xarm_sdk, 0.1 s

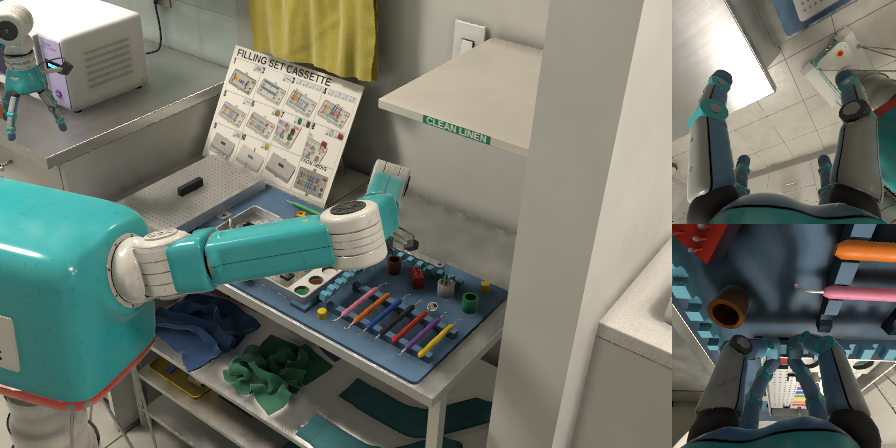R 453 -491 800, 7 23 -97, -49 85 17, 17, tips 0 -15 122, 16 0 122, 0 15 122, -15 0 122. L 410 249 1010, 0 0 -100, 0 -100 0, 126, tips 0 73 123, 73 0 123, 0 -73 123, -73 0 123. Base. Camera -861 -922 1789, 78 29 -55, 35 -94 0
right.set_servo_cartesian([452.9, -491.1, 800.5, 170.1, 10.3, -152.0])
right.set_gripper_position(112)
right.move_thumb(0.0, -15.2, 122.1)
right.move_index(16.1, 0.0, 122.5)
right.move_middle(0.0, 14.8, 121.7)
right.move_ring(-14.8, 0.0, 121.6)
left.set_servo_cartesian([410.1, 248.8, 1010.0, -180.0, 0.0, 0.1])
left.set_gripper_position(850)
left.move_thumb(0.0, 72.7, 123.1)
left.move_index(72.8, 0.0, 123.1)
left.move_middle(0.0, -72.8, 123.1)
left.move_ring(-72.8, 0.0, 123.1)
base.move(0.0, 0.0, 0.0)

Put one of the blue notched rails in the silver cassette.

right.set_servo_cartesian([457.7, -469.5, 831.0, 171.8, 8.8, -141.7])
right.set_gripper_position(11)
right.move_thumb(0.0, 4.6, 109.8)
right.move_index(-12.3, 0.0, 102.8)
right.move_middle(0.0, -12.7, 103.5)
right.move_ring(12.6, 0.0, 103.5)
left.set_servo_cartesian([410.2, 249.0, 1010.0, -180.0, 0.0, 0.1])
base.move(-0.1, 0.0, 0.0)
